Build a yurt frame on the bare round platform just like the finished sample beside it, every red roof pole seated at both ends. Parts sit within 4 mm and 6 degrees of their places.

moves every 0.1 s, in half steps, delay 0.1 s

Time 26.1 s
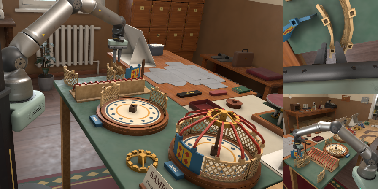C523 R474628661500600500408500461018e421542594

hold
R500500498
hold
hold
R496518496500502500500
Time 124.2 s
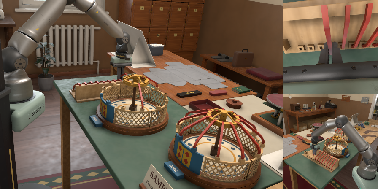C523 R484635617500600500414501449006e416527581

R509410422500454500500
R513422403500440502500
R512434393498430502500
R514442391498424500500
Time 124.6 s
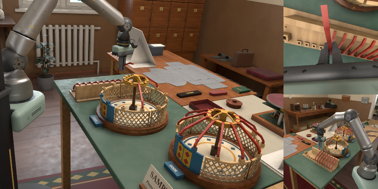C523 R486617596500600500444500417006e413516564

R514442387500424500500
R514444387500424502500
R514446387498422500500
R512448387498422500500
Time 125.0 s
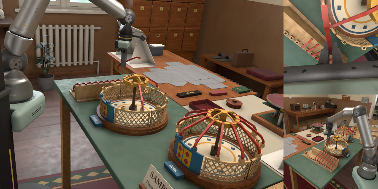C523 R490604571500600501500501400006e409510549

R512448383498424500500
R516458381500424500500
R517470379500424500500
R515492379498424500500
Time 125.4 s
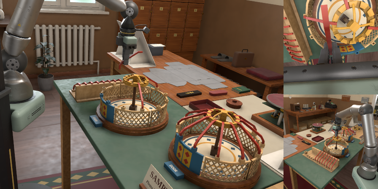C523 R493595545500600501556501417006e407508539

R515512379498422500500
R514540385498426500500
R513562395500432500500
R510578416500450500500
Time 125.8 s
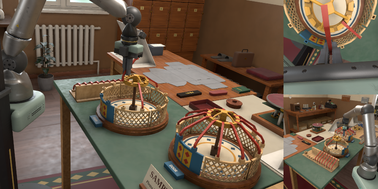C523 R496603519500600500591501459006e413510532

R508584438500470500500
R505568464498486498500
R501546488498496498500
R498524500
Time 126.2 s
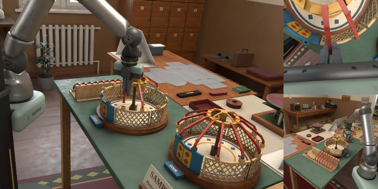C523 R497616510500600500596500472006e420513530

hold
hold
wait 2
R500502500
R502506502
